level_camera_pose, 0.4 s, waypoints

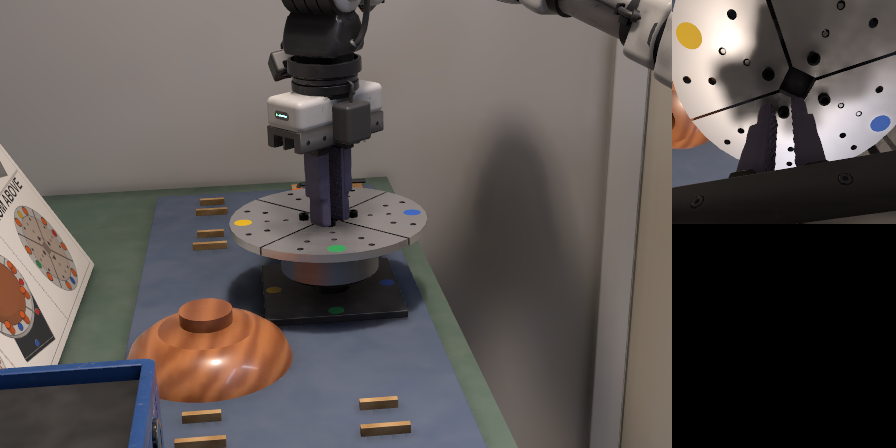R -16 335 943, 0 100 0, 71 0 70, 15. Camera 446, -1 35 94, 100 3 0
R496584486500600500571500570015

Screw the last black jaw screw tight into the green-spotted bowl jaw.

R496584486500600499483501599015
